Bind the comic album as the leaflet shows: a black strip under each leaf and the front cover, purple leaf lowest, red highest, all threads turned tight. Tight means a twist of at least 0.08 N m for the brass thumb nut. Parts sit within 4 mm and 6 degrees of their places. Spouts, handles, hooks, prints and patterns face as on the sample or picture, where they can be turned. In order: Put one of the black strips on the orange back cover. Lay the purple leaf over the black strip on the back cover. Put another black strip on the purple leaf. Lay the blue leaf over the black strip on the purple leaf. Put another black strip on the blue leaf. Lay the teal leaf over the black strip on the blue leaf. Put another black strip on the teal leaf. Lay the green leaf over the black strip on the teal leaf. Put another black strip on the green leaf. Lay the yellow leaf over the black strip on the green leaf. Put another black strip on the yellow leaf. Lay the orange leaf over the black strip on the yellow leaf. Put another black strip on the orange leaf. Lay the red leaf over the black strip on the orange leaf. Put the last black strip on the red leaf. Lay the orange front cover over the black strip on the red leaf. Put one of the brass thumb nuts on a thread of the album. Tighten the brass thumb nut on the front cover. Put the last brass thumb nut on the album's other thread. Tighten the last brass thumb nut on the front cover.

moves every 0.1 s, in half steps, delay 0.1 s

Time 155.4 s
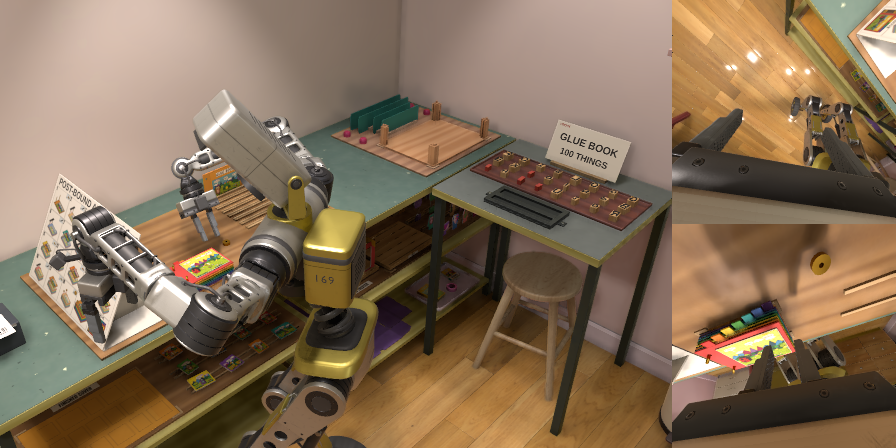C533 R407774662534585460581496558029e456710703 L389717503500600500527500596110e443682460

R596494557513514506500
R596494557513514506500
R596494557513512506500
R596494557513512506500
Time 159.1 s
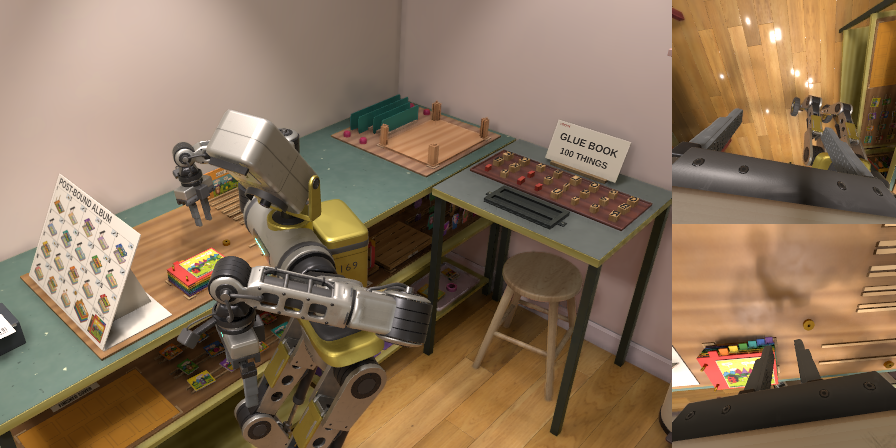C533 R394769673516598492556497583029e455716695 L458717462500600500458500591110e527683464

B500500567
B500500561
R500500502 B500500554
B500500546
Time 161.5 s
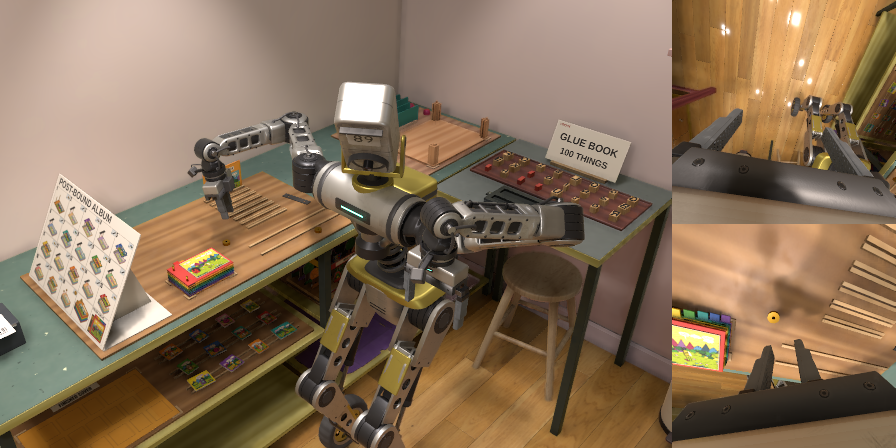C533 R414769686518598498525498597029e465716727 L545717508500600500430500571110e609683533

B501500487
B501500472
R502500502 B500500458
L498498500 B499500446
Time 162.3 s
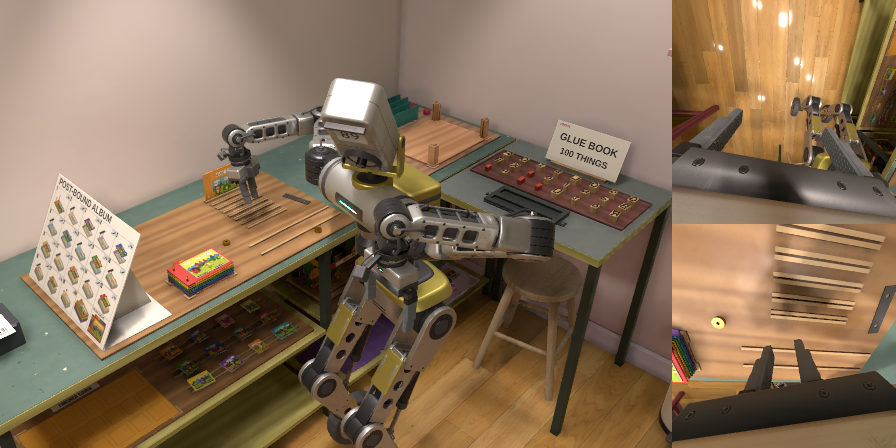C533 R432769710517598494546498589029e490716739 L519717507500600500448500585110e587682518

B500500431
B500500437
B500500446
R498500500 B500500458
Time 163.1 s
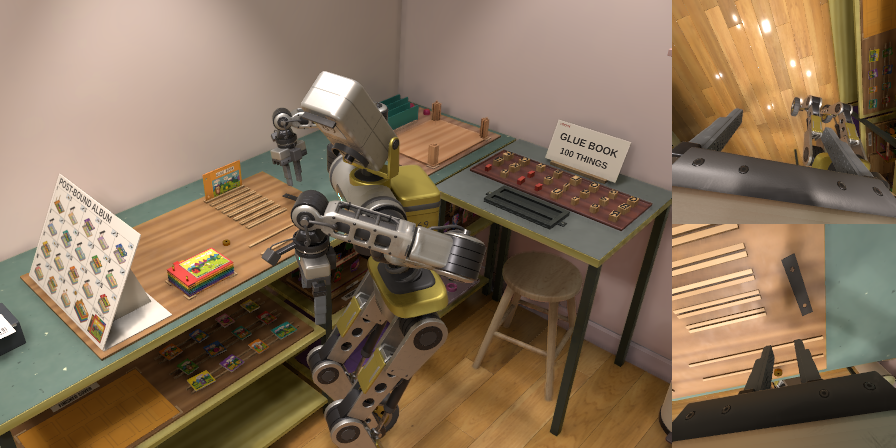C533 R462769735514598489571498570029e527716744 L484717515500600500475500597110e553682505

hold
hold
R501510510502498502500
R500520520504494504500
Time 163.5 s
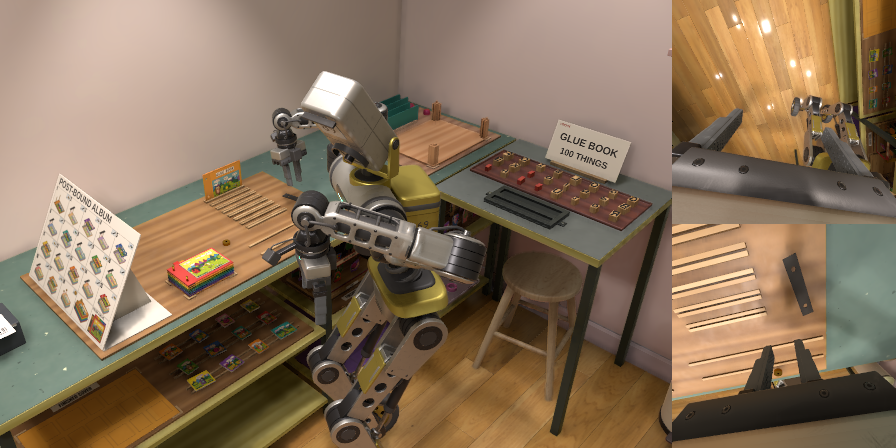C533 R462769734514598489570498571029e526716744 L485717515500600500475500597110e553682505

R500538536505488509500
R500552552509484513500
R501558559510482515500e523514489
R500556556508482515500
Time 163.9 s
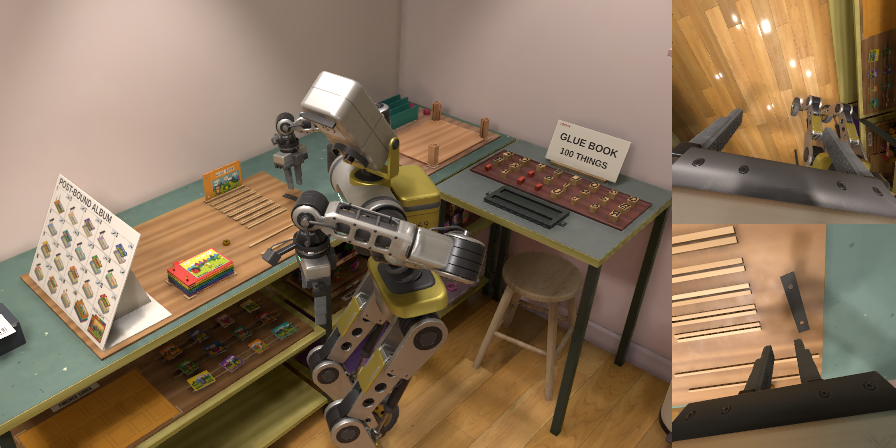C533 R462777742509599494564499576029e529717743 L485717515500600500475500597110e553682505

R499542542507486511500
R501526528505492507500
R500512514
R500504504502500502500
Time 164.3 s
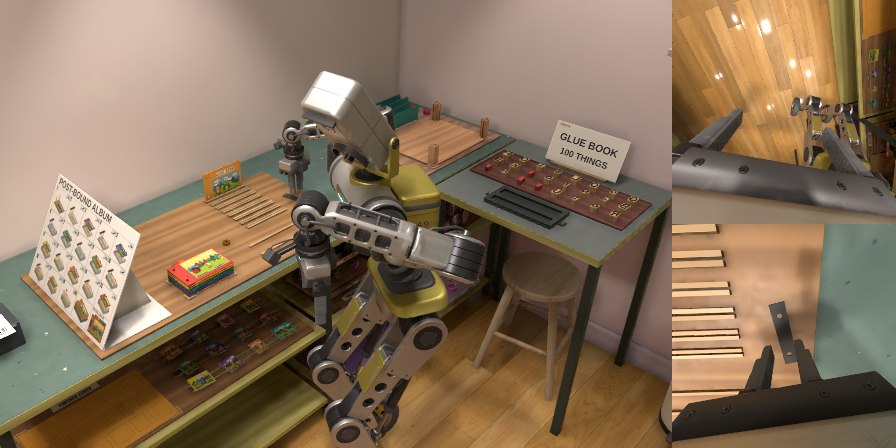C533 R462787751501600499556500583029e532719742 L485717515500600500475500597110e553682505

hold
R500500498500500500500
hold
hold
R500514500
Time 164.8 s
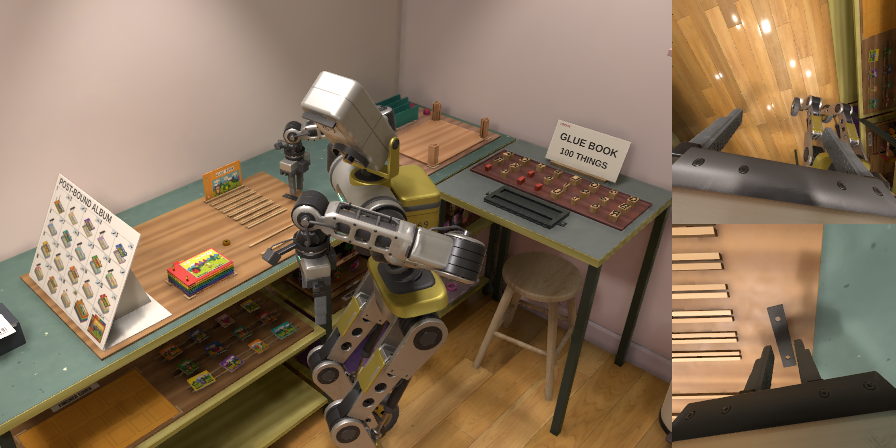C533 R462787752500600500556500583029e532719742 L485717515500600500475500597110e553682505

R498528500
R498534500
R498532500e496512502
R500520500e500510500
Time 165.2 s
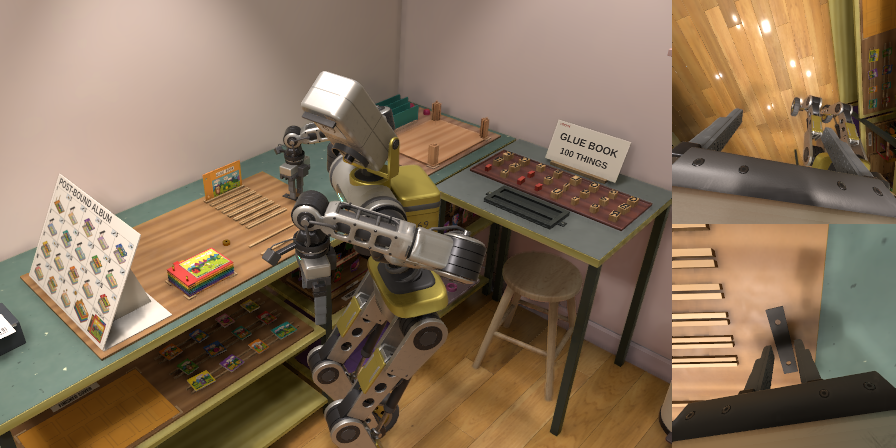C533 R461792752500600500556500583029e531719742 L485717515500600500475500597110e553682505

hold
hold
hold
R500500500500500500487
hold
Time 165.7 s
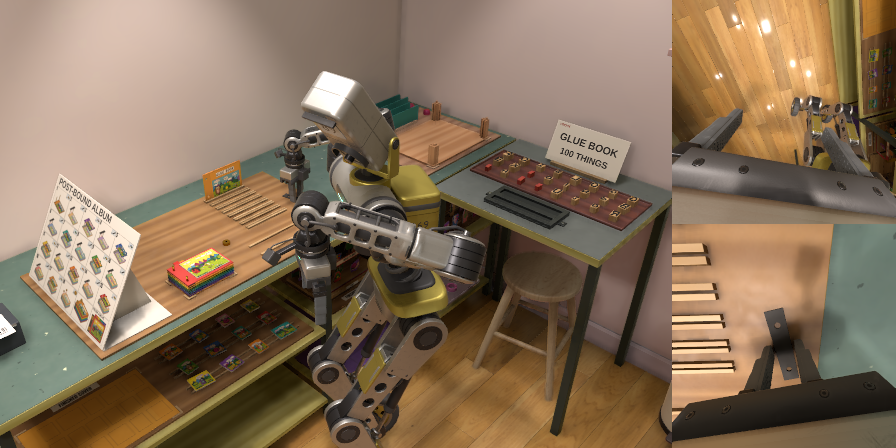C533 R461794752500600500556500583029e531720743 L485717515500600500475500597110e553682505

hold
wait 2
R500500498500500500493
R500500498500500500504
R500500500
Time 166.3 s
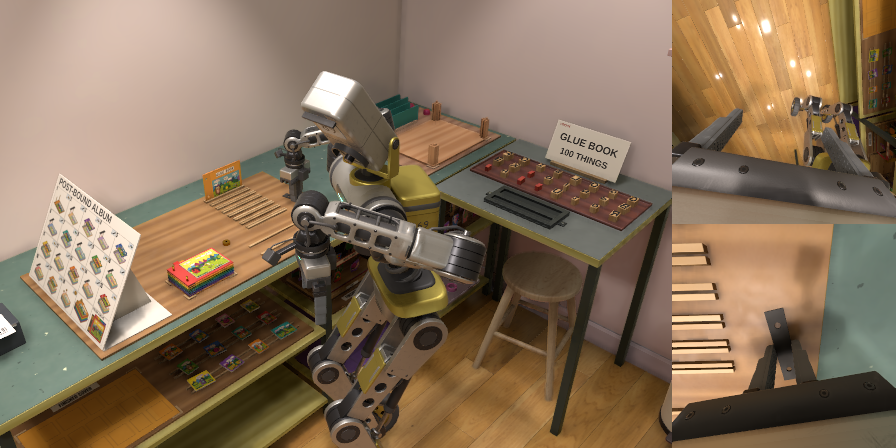C533 R461794752500600500556500583022e531720743 L485717515500600500475500597110e553682505

hold
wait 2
R498486500
R496472496
R487468476
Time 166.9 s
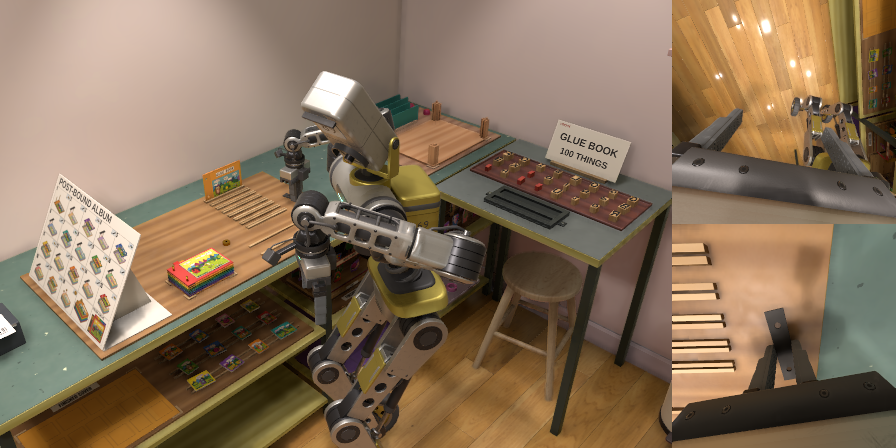C533 R461793752500600500556500583022e531720743 L485717515500600500475500597110e553682505

R475470457500502500500
R459478435500504500500e468506512
R449486420
R444490411500504500500
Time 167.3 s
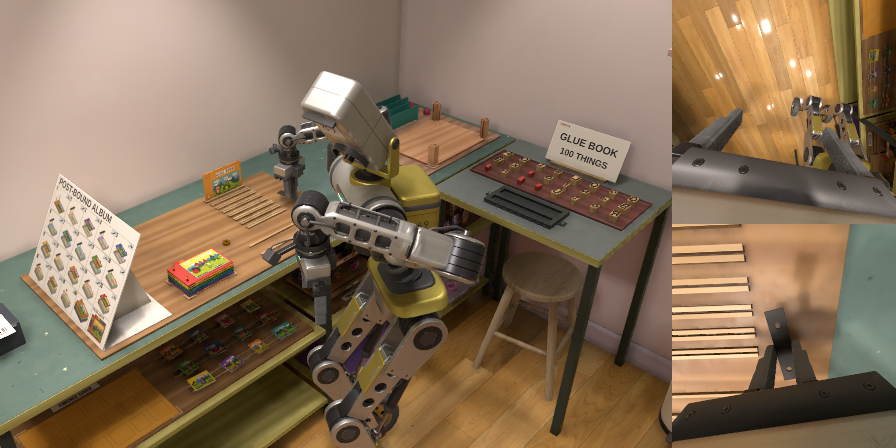C533 R456787743500600500557500582022e527719744 L485717515500600500475500597110e553682505

R444490411498504500500
R444490411498504502500
R444490411500506502500e410504510
R446490409
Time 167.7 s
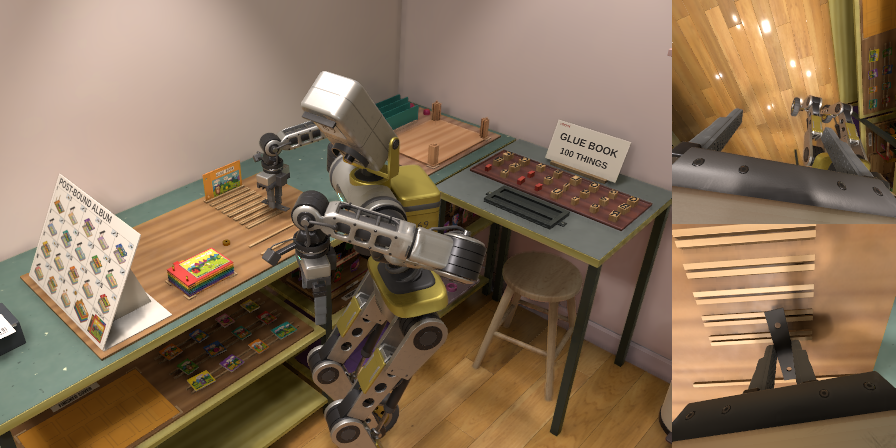C533 R444785723500600500559500580022e511719748 L485717515500600500475500597110e553682505

R446490411500504500500
R444490411498504500500
R444490411498504500500
R444490411500504500500
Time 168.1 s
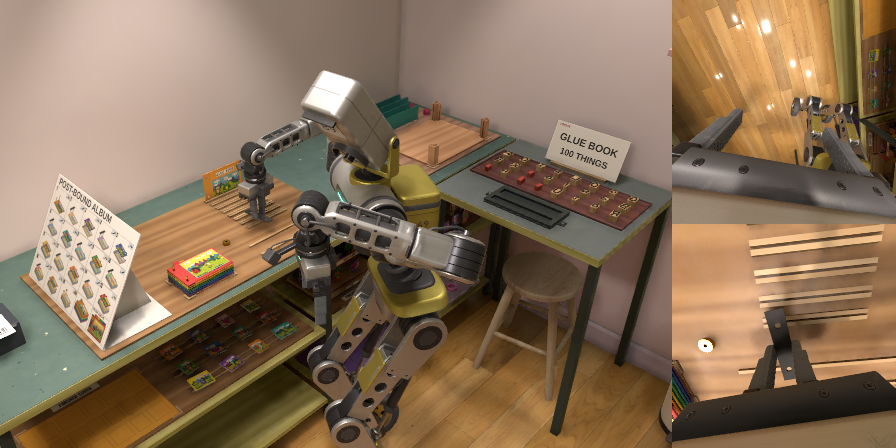C533 R432783704500600500562500578022e489718748 L485717515500600500475500597110e553682504

R446490411500506502500
R446490411
R444490411498504500500
R444488409498504500500
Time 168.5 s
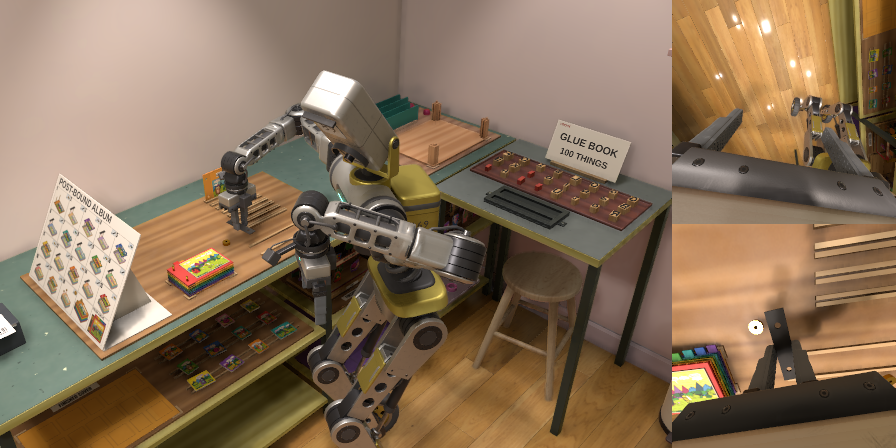C533 R420781684500600500565500576022e466715740 L485717515500600500475500597110e553682504

R444488411500504500500e415488434
R446490411500504502500e422482427
R444490411500504502500e430490425
R446488411500504500500e437494420
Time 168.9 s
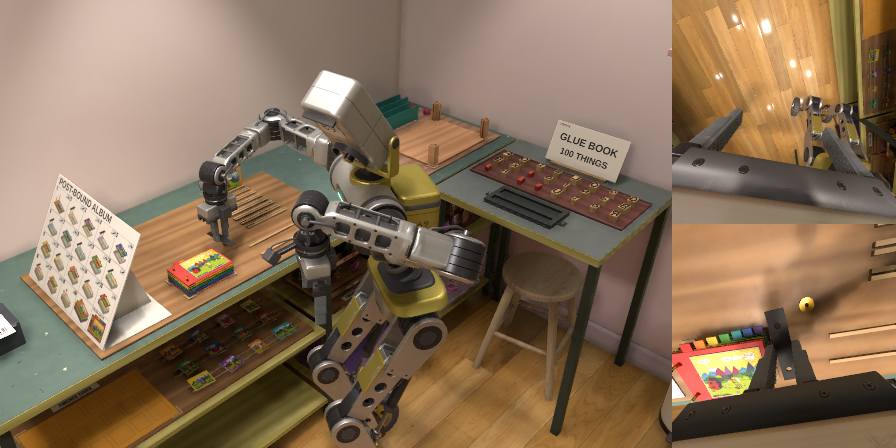C533 R408778665500600500567500574022e447713725 L485717515500600500475500597110e553682505

R446490411498504500500
R444490411500504502500
R446490411500504502500
R449498418500504500500
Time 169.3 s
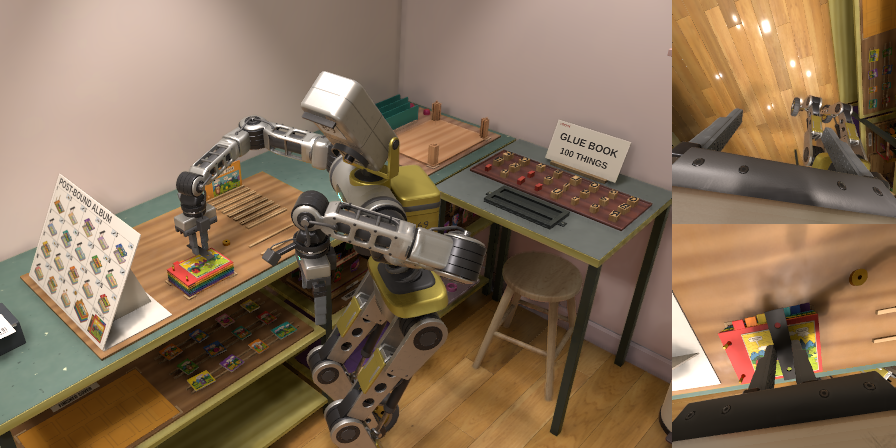C533 R397776645500600500570500572022e434712706 L485717515500600500475500597110e553682505

R454504426
R468510450498502502500
R483516474
R493514491
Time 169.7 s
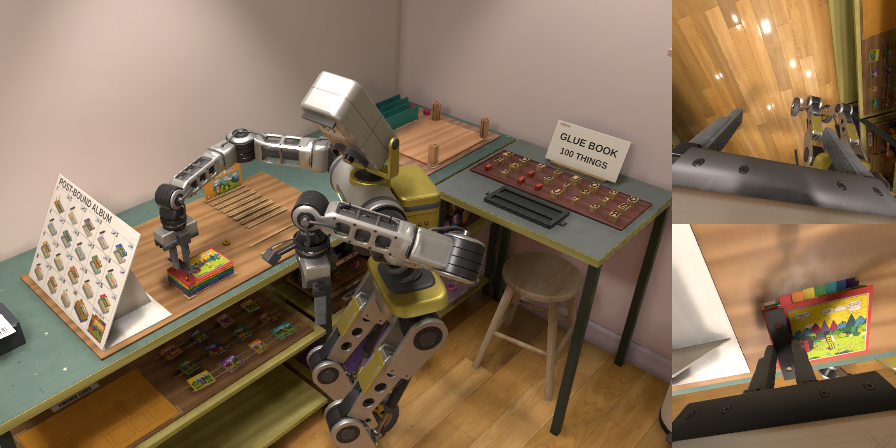C533 R387776630500600500571500570022e428713689 L485717515500600500475500597110e553682505

hold
hold
hold
R500506502502502500500
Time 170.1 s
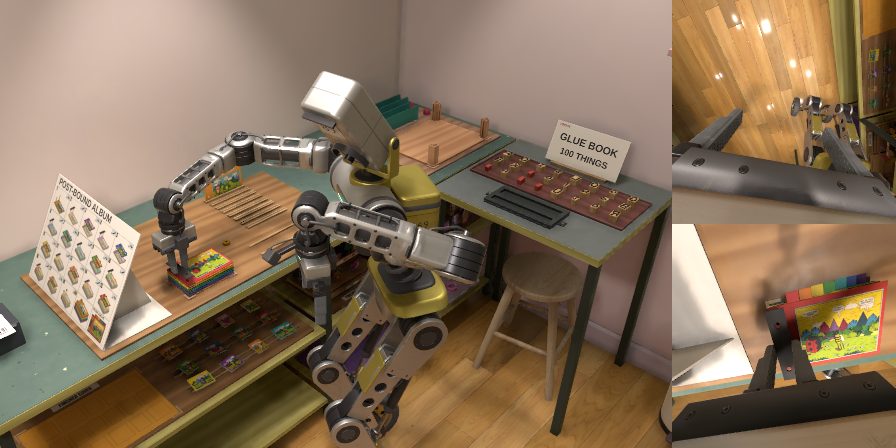C533 R387778628500600499571501570022e428714687 L485717515500600500475500597110e553682505

R500514500
R500520500
R500522500
R500514500
